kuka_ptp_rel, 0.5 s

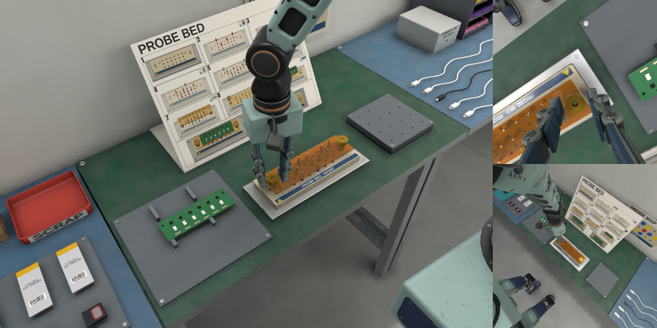R joints 4 42 22 115 -32 30 -124, 454 107 76, 0 -1 -100, 26 97 -1, 35. Torso joints 426. Base. Camera -8 411 690, 61 -32 -72, -51 -86 -5

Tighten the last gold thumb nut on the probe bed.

PTP_REL {A1 1.41, A2 0.42, A3 1.76, A4 -0.01, A5 -2.42, A6 0.69, A7 -6.36}
GRIP(17.6)
